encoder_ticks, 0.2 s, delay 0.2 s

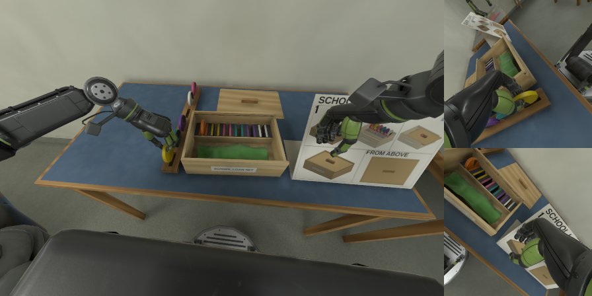R joints 98 69 -69 134 91 -94 53, 344 -231 227, -21 -6 -98, 95 20 -22, 34, tips 15 23 124, 21 71 125, 4 71 125, -13 72 122, -28 74 109. L joints 74 72 -74 113 115 -69 -53, 377 238 107, -2 0 -100, -3 100 0, 7, tips 15 -36 124, 23 -58 125, 6 -58 125, -10 -41 57, -22 -41 52. Torso joints 361. Base. Camera 94 8 520, 59 6 -81, 11 -99 0
3159,2828,1262,3567,3089,978,2647,34,15,23,124,21,71,125,4,71,125,-13,72,122,-28,74,109,2888,2867,1206,3329,3358,1262,1443,7,15,-36,124,23,-58,125,6,-58,125,-10,-41,57,-22,-41,52,361,0,0,2048

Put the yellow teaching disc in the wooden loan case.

3156,2829,1260,3569,3085,981,2647,34,15,22,124,21,70,125,4,71,125,-13,72,122,-28,74,109,3003,2775,1230,3271,3387,1179,1542,0,17,-55,117,22,-48,122,5,-50,121,-11,-42,56,-21,-42,51,363,0,0,2048
